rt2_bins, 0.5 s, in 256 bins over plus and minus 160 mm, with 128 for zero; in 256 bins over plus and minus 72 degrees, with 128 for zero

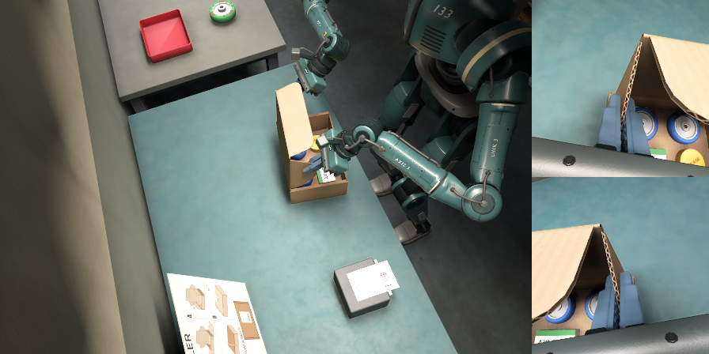R 474 -71 195, 70 -1 -71, -2 -100 0, 3. L 506 175 193, 67 -19 -72, -28 -96 0, 3. Base. Camera 712 774 1290, -7 -49 -87, -94 31 -10

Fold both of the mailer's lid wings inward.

0 125 133 131 128 128 114 205 124 124 131 128 127 142 205 128 128 128
